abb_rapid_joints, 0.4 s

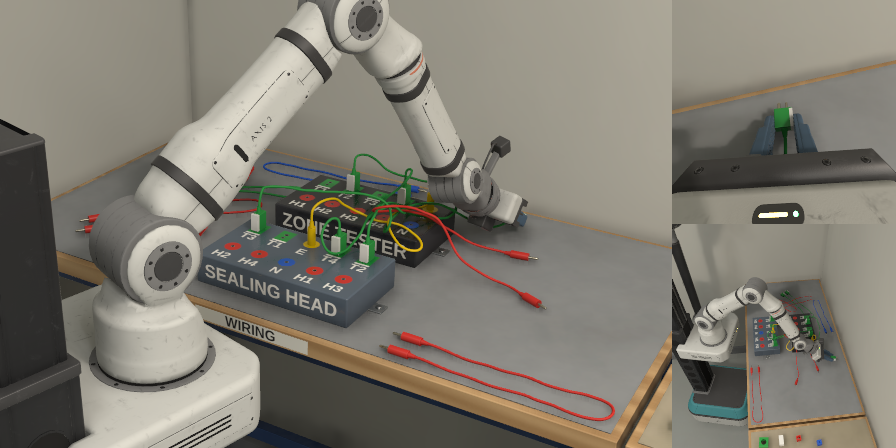R joints 9 44 105 156 26 15, 769 -68 31, 83 5 -56, 6 -100 0, 24. Torso joints 481. Base. Camera -632 -1001 805, 65 63 -43, 70 -71 2
MoveAbsJ [8.6,44.1,104.6,156.1,25.9,14.7], vmax, fine, tool0;
g_MoveTo 23.7;
Set_torso [481.1];
Set_base [0.0,0.0,0.0];

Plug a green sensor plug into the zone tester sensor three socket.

MoveAbsJ [8.7,34.8,105.2,143.7,19.9,27.0], vmax, fine, tool0;
g_MoveTo 0.5;
Set_base [-0.2,0.0,0.0];
